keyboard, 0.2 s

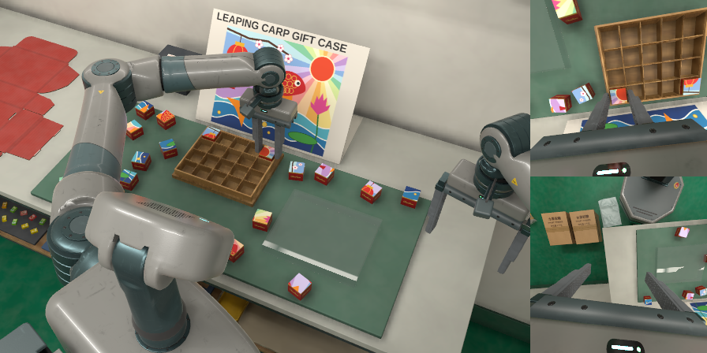R 351 870 598, 0 100 0, -78 0 62, 128. L -1 1067 1023, 0 100 0, -91 0 42, 42. Base. Camera 1921, -1 75 66, 100 1 0

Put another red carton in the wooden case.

L> r5
